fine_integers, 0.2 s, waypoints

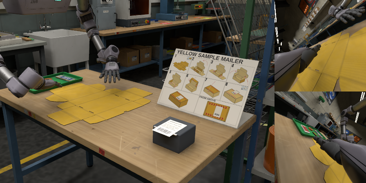R 86 -58 842, -18 25 -95, -55 78 31, 39, tips 73 90 81, 30 139 102, 5 148 108, -19 137 105, -42 114 94. L 167 288 842, 22 -22 -95, -67 68 -31, 28, tips 56 -104 74, 30 -140 101, 5 -154 102, -20 -142 101, -44 -119 89. Base. Camera 1286 -744 1342, -62 71 -33, 75 66 0
8626,-5802,84204,9054,-28752,-4568,3870,7260,8984,8122,2976,13913,10211,500,14794,10771,-1926,13715,10519,-4250,11438,9397,16723,28782,84234,-11367,27668,-4410,2824,5598,-10386,7430,2992,-14038,10071,500,-15382,10202,-1976,-14177,10139,-4361,-11922,8904,0,0,0

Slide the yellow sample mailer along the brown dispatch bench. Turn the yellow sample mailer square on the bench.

8628,-5788,84276,9070,-28707,-4604,2783,5614,10358,7469,3057,14253,9795,500,15308,10172,-1985,14440,9736,-4394,12150,8562,16713,28779,84274,-11453,27561,-4419,2847,5582,-10433,7447,2979,-14336,9685,500,-15381,10211,-1991,-14376,9883,-4394,-12147,8564,-23,-2,1
